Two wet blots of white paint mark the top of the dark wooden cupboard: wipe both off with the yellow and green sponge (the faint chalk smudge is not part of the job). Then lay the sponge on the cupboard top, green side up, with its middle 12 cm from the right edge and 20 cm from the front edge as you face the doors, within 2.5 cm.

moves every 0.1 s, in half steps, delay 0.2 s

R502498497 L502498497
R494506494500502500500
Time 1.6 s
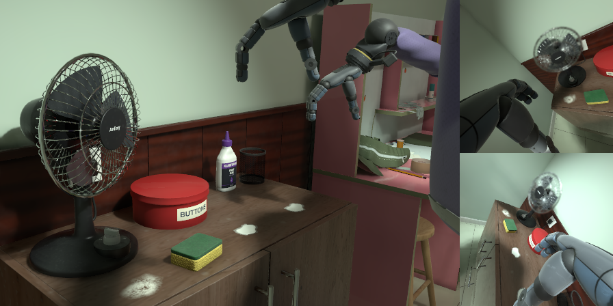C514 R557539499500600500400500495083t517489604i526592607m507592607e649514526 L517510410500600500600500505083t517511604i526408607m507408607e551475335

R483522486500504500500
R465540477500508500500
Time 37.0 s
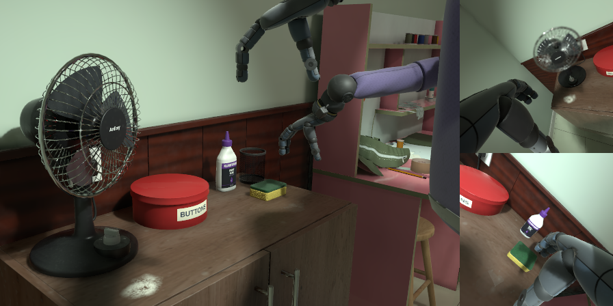C514 R546571537500600500425500566083t517489604i526592607m507592607e638512529 L517510410500600500600500505083t517511604i526408607m507408607e552475335

done
